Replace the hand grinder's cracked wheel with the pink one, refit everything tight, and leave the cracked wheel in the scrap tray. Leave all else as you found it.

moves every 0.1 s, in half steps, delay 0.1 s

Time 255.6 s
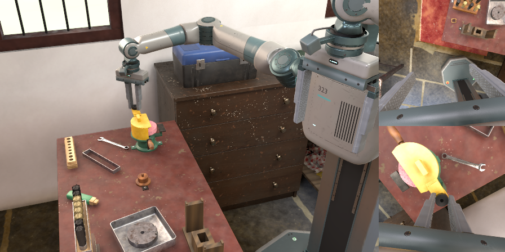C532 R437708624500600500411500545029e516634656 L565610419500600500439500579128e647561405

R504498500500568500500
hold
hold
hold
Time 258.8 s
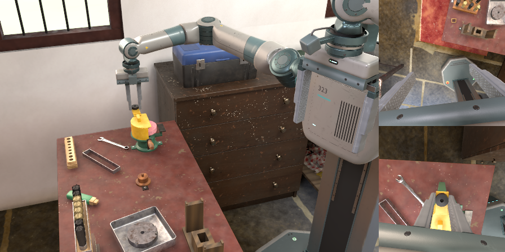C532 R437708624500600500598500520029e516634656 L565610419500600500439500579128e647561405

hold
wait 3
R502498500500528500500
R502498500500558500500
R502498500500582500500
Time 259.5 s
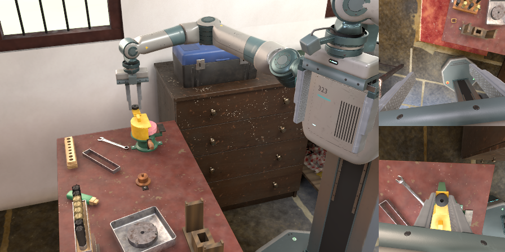C532 R437708624500600500599500514029e516634656 L565610419500600500439500579128e647561405

R502498500500590500500
R502498500500594500500
R502498500500596500500
R502498500500596500500
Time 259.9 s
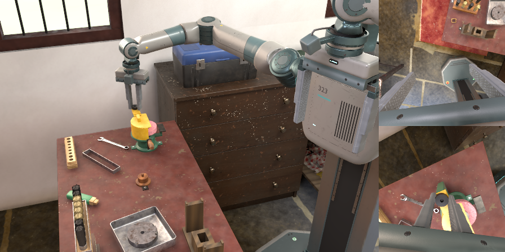C532 R437709624500600500594500467029e516634656 L565610419500600500439500579128e647561405

R502498500500596500500
R502498500500596500500
R502498500500596500500
R502498500500596500500
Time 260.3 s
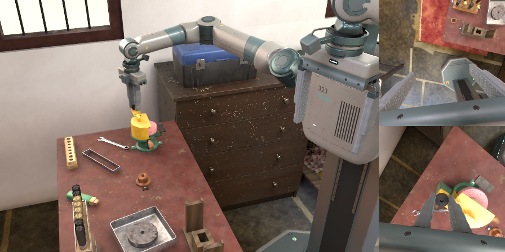C532 R437709624500600500565500424029e516634656 L565610419500600500439500579128e647561405

R502498500500596500500
R502498500500596500500
R502498500500594500500e496510500
R502498500500578500500
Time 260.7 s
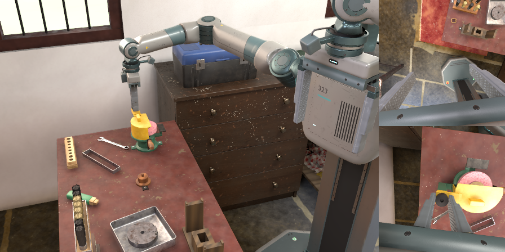C532 R437709624500600500519500402029e516633656 L565610419500600500439500579128e647561405

R502498500500478500500
hold
hold
hold
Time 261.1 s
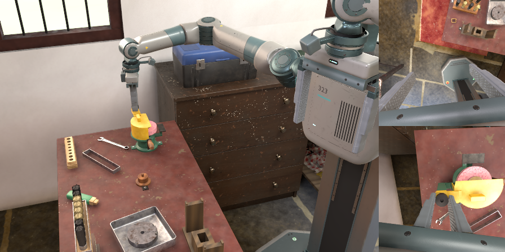C532 R437709624500600500515500401029e516634656 L565610419500600500439500579128e647561405

hold
R502498500500506502500
R502498500500522502500
R502498500500536502500
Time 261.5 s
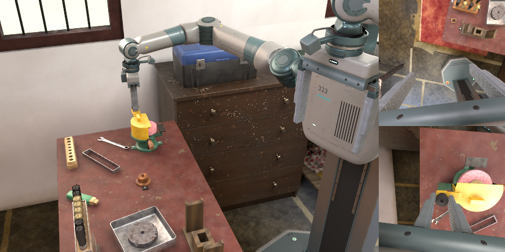C532 R437709624500600500520500402029e516634656 L565610419500600500439500579128e647561405

R502498500500542502500
R502498500500534502500
hold
hold
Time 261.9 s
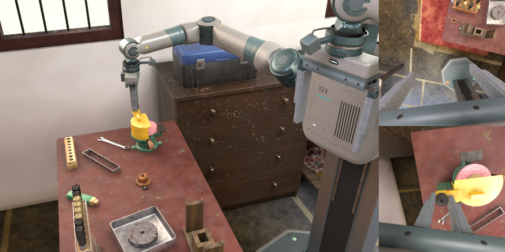C532 R437709624500600500503500400029e516634656 L565610419500600500439500579128e647561405

hold
hold
hold
R502498500500516500500
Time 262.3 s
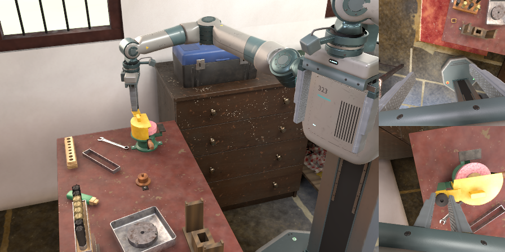C532 R437709624500600500500500400029e516634656 L565610419500600500439500579128e647561405

R502498500500528500500
R502498500500538500500
R502498500500540500500
R502498500500530500500
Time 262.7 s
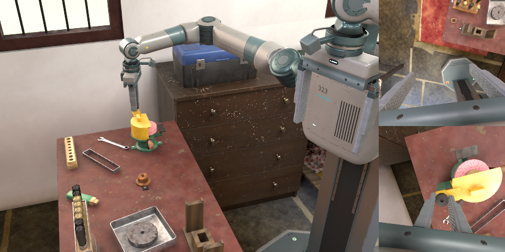C532 R437709624500600500489500401029e516634656 L565610419500600500439500579128e647561405

R502498500500520500500
hold
hold
hold
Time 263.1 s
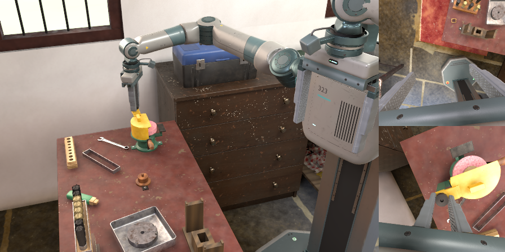C532 R437709624500600500480500402029e516634656 L565610419500600500439500579128e647561405

hold
R502498500500512500500
R502498500500520500500
R502498500500526500500
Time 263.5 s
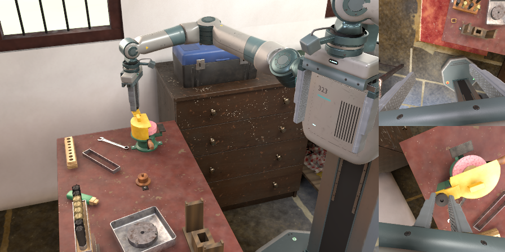C532 R437709624500600500478500402029e516634656 L565610419500600500439500579128e647561405

R502498500500528500500
R504498500500522500500
hold
hold
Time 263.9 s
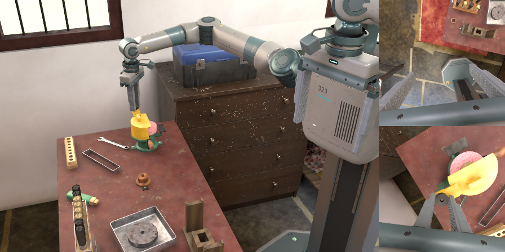C532 R437709624500600500467500406029e516634656 L565610419500600500439500579128e647561405

hold
hold
R502496500500504500515
R502494500
R502492500
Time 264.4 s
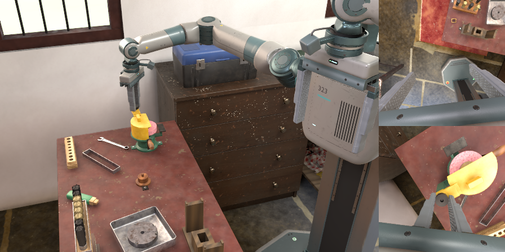C532 R437709624500600500465500406035e516634656 L565610419500600500439500579128e647561405

R502488498
R504468498
R506444499500500502540
R524414499500500502540
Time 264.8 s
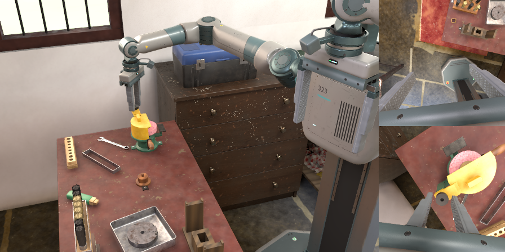C532 R437707625500600500464500407044e516634656 L565610419500600500439500579128e647561405

R548394500500500502540
R583396500500500500540e558432533
R607410501500500500529
R607432499
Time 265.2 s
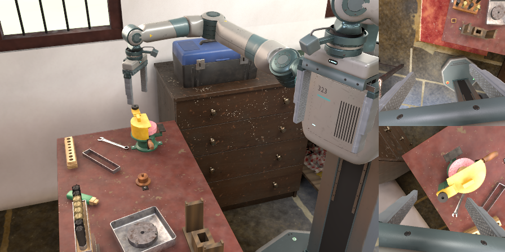C532 R442693624499600500464499407124e521628659 L565610419500600500439500579128e647561405

R593452499500500498500
R563472498
hold
hold
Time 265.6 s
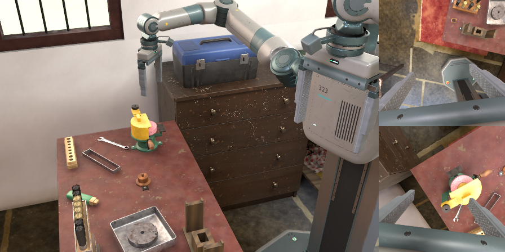C532 R457684624499600500464500407128e533617664 L565610419500600500439500579128e647561405

hold
hold
R504496500
hold
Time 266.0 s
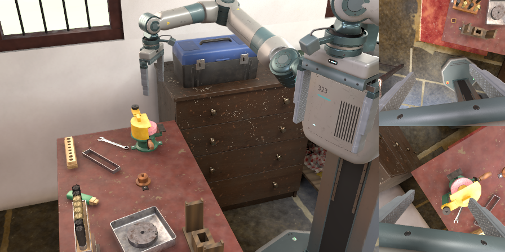C532 R458684624500600500464500407128e534616664 L565610419500600500439500579128e647561405

hold
hold
hold
hold
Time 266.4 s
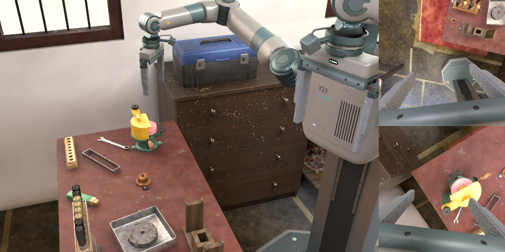C532 R458684624500600500464500407128e534616664 L565610419500600500439500579128e647561405

hold
hold
hold
hold
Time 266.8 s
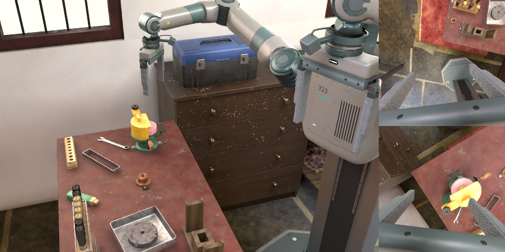C532 R458684624500600500464500407128e534616664 L565610419500600500439500579128e647561405

done
